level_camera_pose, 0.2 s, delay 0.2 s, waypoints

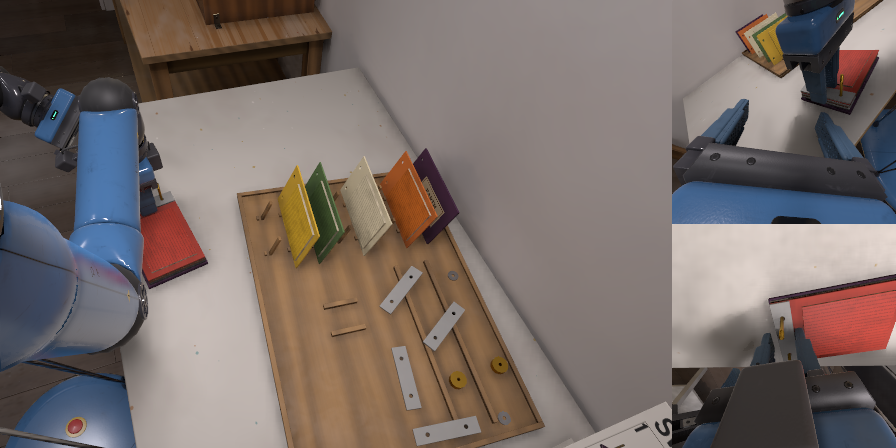R -267 718 537, 1 100 1, 54 0 -84, 32. L -323 676 624, 91 37 -18, -36 50 -79, 94. Base. Camera 758, 9 81 58, 99 -11 0
R433680384501600501554500416032 L419669406591537482464550421094 B500500500

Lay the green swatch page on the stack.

R433674384500600501552500415032
